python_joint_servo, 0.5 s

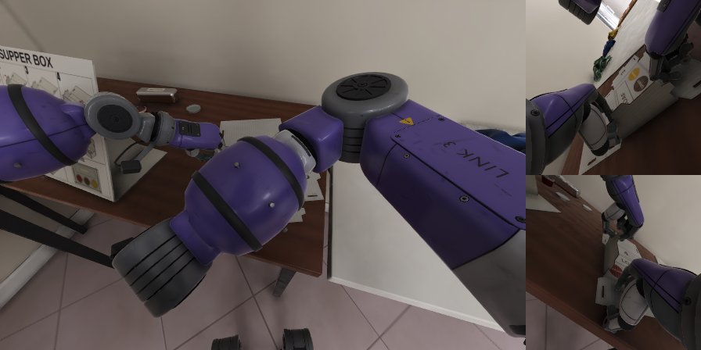R joints 122 -2 -106 124 52 -115 141, 379 63 800, 13 -4 -99, 95 -30 13, 19, tips 16 23 107, 17 70 107, 6 43 74, -10 40 66. L joints 123 55 -97 110 101 -34 -44, 536 83 850, 34 -14 -93, -7 98 -17, 0, tips 16 -35 106, 20 -48 106, 6 -45 63, -10 -44 55. Torso joints 298. Base. Head -5 50. Camera 195 -7 1175, 64 -6 -76, -9 -100 0
right.servo_j([2.121, -0.029, -1.843, 2.157, 0.903, -2.006, 2.455])
right.gripper.move(0.019)
right.move_thumb(0.016, 0.023, 0.107)
right.move_index(0.017, 0.070, 0.107)
right.move_middle(0.006, 0.043, 0.074)
right.move_ring(-0.010, 0.040, 0.066)
left.servo_j([2.151, 0.961, -1.691, 1.919, 1.768, -0.590, -0.770])
left.gripper.move(0.000)
left.move_thumb(0.016, -0.035, 0.106)
left.move_index(0.020, -0.048, 0.106)
left.move_middle(0.006, -0.045, 0.063)
left.move_ring(-0.010, -0.044, 0.055)
torso.move(0.298)
base.move(0.000, 0.000, 0.000)
head.move(-0.088, 0.872)

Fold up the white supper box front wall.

right.servo_j([2.145, -0.022, -1.826, 2.157, 0.924, -2.006, 2.447])
right.gripper.move(0.016)
right.move_thumb(0.018, 0.026, 0.105)
left.servo_j([2.142, 0.961, -1.698, 1.919, 1.763, -0.584, -0.771])
left.move_thumb(0.018, -0.041, 0.104)
left.move_index(0.023, -0.036, 0.096)
